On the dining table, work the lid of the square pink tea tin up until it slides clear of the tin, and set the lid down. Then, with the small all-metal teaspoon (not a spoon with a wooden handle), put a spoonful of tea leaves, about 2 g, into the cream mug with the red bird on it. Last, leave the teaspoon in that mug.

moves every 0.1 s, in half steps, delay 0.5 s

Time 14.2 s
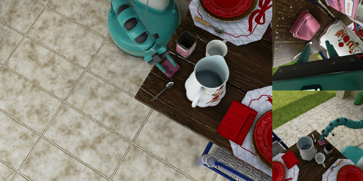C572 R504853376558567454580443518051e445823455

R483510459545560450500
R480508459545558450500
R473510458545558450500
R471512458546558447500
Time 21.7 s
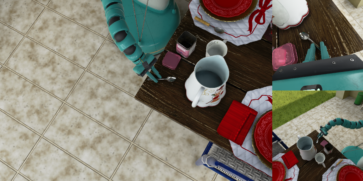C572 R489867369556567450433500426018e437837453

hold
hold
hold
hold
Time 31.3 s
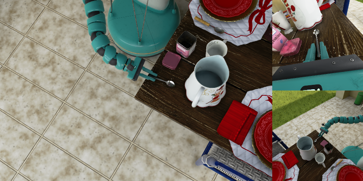C572 R485867371587534465461508408016e414841447

hold
hold
hold
hold
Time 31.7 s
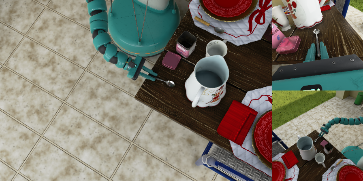C572 R485867371586534462460499408016e416843450

R500484500
R500462500
R502432499
R503414501
R508414507500496500500
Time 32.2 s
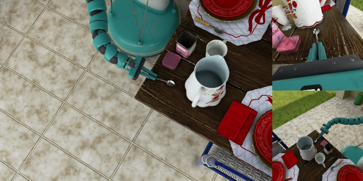C572 R486867372586534463461500408008e416843449

R516428515501492502500
R526430521500488504500
R535428532499482507500
R541426544501478511500
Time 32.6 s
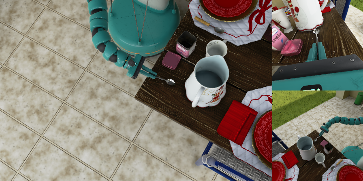C572 R486860371586535463460500408007e417840449

R543432557503472516500
R546440569503468521500
R544452579503466525500
R537470591504466531500
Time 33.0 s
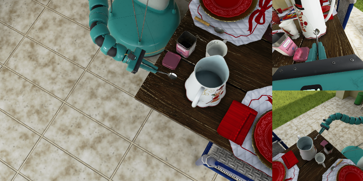C572 R489841375587537468466499406007e421829447

R527480593504468536500
R515492582505474533500e524438499
R509500565504480527500
R500502538502488517500
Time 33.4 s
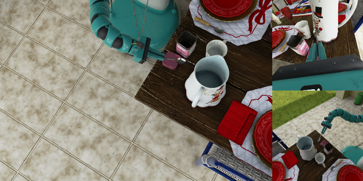C572 R498828387586549486486497401007e425815444

hold
hold
hold
hold
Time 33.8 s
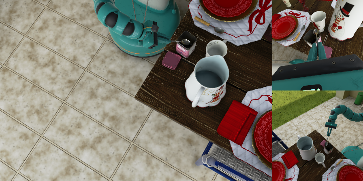C572 R503825403576566502505498400007e431806445

R510506502499500521500e523472491
R520512504497500539500e541438485
R527514505496500546500e550420485
R524514504495500545500
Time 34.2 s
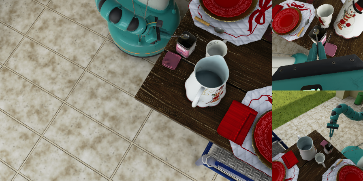C572 R503825407570571507510499400007e432803446

R521514503494498543500
R521512501490494540500
R521510499485486538500
R520508499482478537500
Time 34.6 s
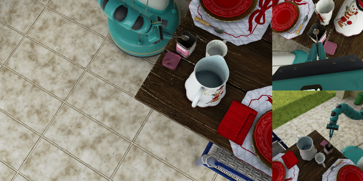C572 R505827408556582506510500401007e439792443

R521506501481470538500e599466526
R519508502479464539500e601496536
R522516505479462539500e603506544
R520516506479460539500e599506550
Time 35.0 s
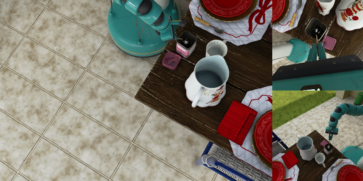C572 R510830408528596503514499401007e453774442

R521518512477460540500e590514559
R520522515477460540500e579516562
R519524517477458540500e573504565
R516528515482464535500e560508556
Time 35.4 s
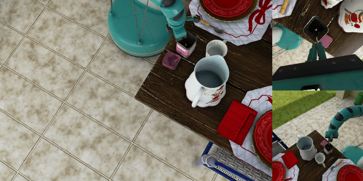C572 R513832407505600495533493406007e468769446

R511530508489480519500e530530530
R503532505497500504500
R497518499504518489500
R499504498508530480500
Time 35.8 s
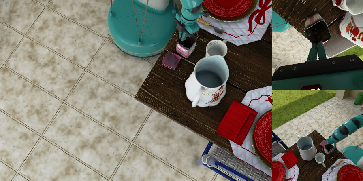C572 R518836409482596477560493421007e487771457

R502500499508534476500
R500504500509536478500e479478470
R500500500509536478500e475452467
R500500500513534476500e470474466
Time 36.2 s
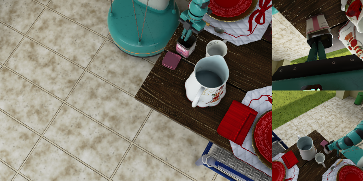C572 R520843410472590467571497430007e494777464

R502502499512534474500
R500502500513532476500
R498506501511524477500
R499506498511518477500e447476468
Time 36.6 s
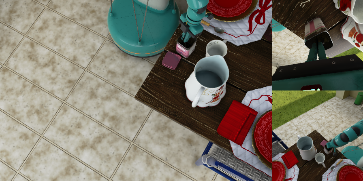C572 R520843410479595478553492415008e492778459

R499508498511516477500
R494508501511518477500
R496508502510516475500
R502502504509512478500e449518482
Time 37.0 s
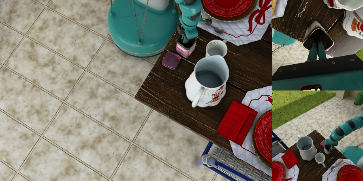C572 R521844409492599490529493404007e485777453

R497490504506506484500
R495478503504502489500e466480490
R496472502502500490500
R490472498500500487500
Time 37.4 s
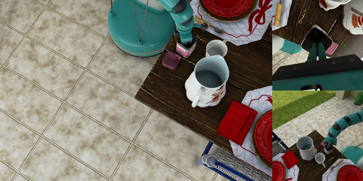C572 R520846409509600499514497401007e472781446

R486480502502500477500e435524494
R479484501505500469500
R478486500504500462500
R479490501503500461500
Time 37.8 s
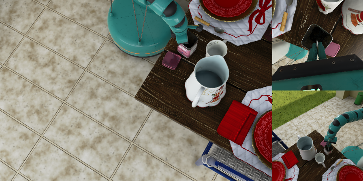C572 R520843409520598502509500400007e465778443

R481492502503500461500
R483496502503502461500
R484498503503504461500
R485500505504504462500
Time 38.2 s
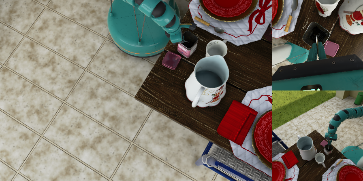C572 R517839409536593504509500400007e450787443

R489502505504504462500e491584533
R492504506502506462500e499584540
R492510511501510464500e505582548
R494508514501512464500
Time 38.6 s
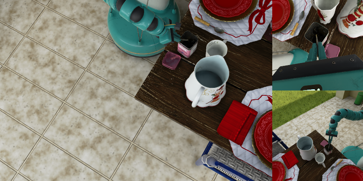C572 R513837408559581504508499400007e442800446

R495506518500514467500
R492500520500518471500
R490494525499524479500
R488492526499526485500e533542573
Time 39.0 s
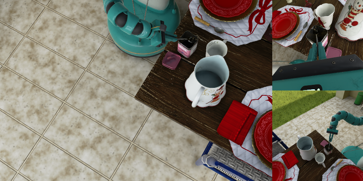C572 R510837409579561503504500400007e439817454

R493498519499516494500e515532541
hold
hold
hold
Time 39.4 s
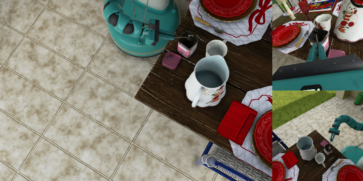C572 R507837412592538491490500401007e444833471

R501500502
hold
hold
R501500502
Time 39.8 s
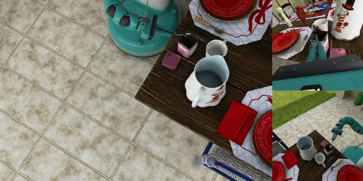C572 R505836415592534481480500402007e446836477

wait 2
R504498489501488506500
R503496479501476515500
R498492472500470518500
R497492475501474521500
R498492483501480526500
